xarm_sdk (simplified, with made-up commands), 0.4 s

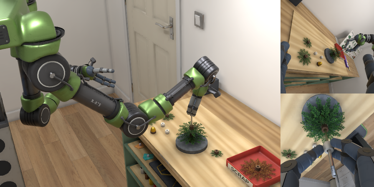R 655 -109 180, -26 12 -96, -69 -72 10, 10, tips 0 -14 146, 12 14 146, -12 13 147. L 448 288 222, 81 -54 -22, -19 -61 77, 126, tips 0 75 145, 12 -74 147, -12 -74 147. Base. Camera -57 -1266 1005, 34 81 -48, 91 -41 -6
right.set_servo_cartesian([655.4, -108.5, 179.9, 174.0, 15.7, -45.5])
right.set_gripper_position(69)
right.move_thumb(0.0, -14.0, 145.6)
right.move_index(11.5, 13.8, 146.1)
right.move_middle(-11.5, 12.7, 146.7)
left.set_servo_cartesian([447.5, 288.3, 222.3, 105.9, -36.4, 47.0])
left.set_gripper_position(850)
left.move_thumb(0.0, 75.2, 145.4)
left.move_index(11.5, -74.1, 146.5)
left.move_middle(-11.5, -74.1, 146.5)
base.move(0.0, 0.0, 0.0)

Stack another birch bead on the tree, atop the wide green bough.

right.set_servo_cartesian([655.5, -108.5, 127.3, 174.2, 15.5, -45.5])
right.set_gripper_position(0)
right.move_thumb(0.0, -13.1, 145.6)
right.move_index(11.5, 12.8, 146.1)
right.move_middle(-11.5, 11.7, 146.7)
left.set_servo_cartesian([447.6, 288.2, 222.3, 105.9, -36.4, 47.0])
base.move(0.1, 0.0, 0.0)
